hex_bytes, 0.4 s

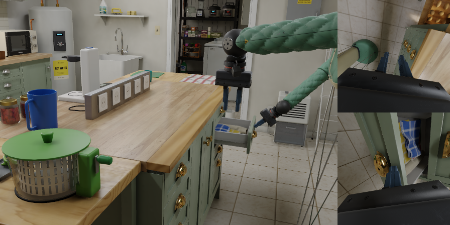R 593 690 2082, -70 68 23, -65 -73 21, 0. L 215 290 1064, 0 100 0, -94 0 34, 28. Base. Camera 1400, 1 28 96, 100 -2 0

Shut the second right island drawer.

7FA9859BA7377FC7F7FFF800800800800800800BDF800800800
